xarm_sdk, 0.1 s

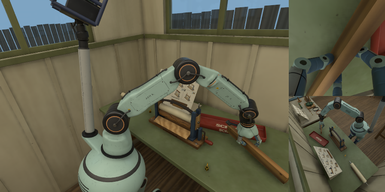R 477 -424 75, 29 -6 -96, 85 -44 29, 43, tips 0 -14 146, 32 18 151, -31 20 151. Base. Camera -347 -580 740, 57 68 -45, 74 -67 -8
arm.set_servo_cartesian([476.7, -424.1, 75.2, 163.3, -4.3, 64.0])
arm.set_gripper_position(256)
arm.move_thumb(0.0, -14.2, 146.2)
arm.move_index(32.0, 18.0, 151.1)
arm.move_middle(-31.5, 19.9, 151.1)
base.move(0.0, 0.0, 0.0)

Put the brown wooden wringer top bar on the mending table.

arm.set_servo_cartesian([462.5, -418.4, 70.8, 171.3, -2.3, 62.6])
arm.set_gripper_position(169)
arm.move_thumb(0.0, -6.0, 142.8)
arm.move_index(28.4, 11.4, 149.8)
arm.move_middle(-29.8, 13.8, 150.3)
base.move(-0.1, 0.0, 0.0)
